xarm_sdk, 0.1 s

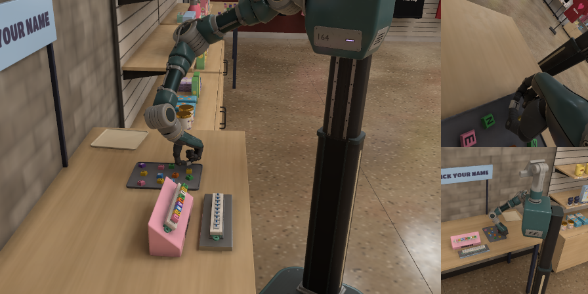R 273 -373 14, 0 0 -100, -95 30 0, 5, tips 17 33 107, 19 61 108, 7 44 67, -10 40 60, -21 39 54. Base. Camera 1329 456 678, -76 -51 -41, -56 83 2
arm.set_servo_cartesian([272.5, -373.0, 14.0, 180.0, 0.0, -107.6])
arm.set_gripper_position(41)
arm.move_thumb(17.4, 32.6, 106.7)
arm.move_index(18.8, 60.8, 108.2)
arm.move_middle(6.7, 43.5, 67.1)
arm.move_ring(-9.6, 39.7, 59.5)
arm.move_little(-21.0, 39.2, 53.9)
base.move(0.0, 0.0, 0.0)

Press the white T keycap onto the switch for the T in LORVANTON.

arm.set_servo_cartesian([278.2, -361.9, 31.4, 180.3, -0.2, -117.6])
arm.set_gripper_position(0)
arm.move_thumb(19.8, 55.1, 92.3)
arm.move_index(22.4, 39.7, 93.7)
arm.move_middle(6.7, 43.5, 64.8)
arm.move_ring(-9.6, 40.8, 57.4)
arm.move_little(-20.6, 39.1, 52.4)
